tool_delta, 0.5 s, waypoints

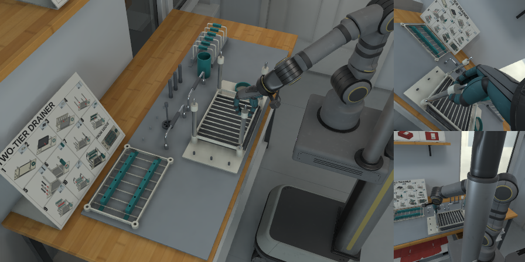R 150 913 912, 0 100 0, -93 0 36, 16, tips 13 23 104, 20 53 105, 5 51 105. Base. Camera 1141, 0 74 67, 100 0 0

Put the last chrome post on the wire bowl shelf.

R501499512500500500485t501518495i499491497m500491496 B500500500
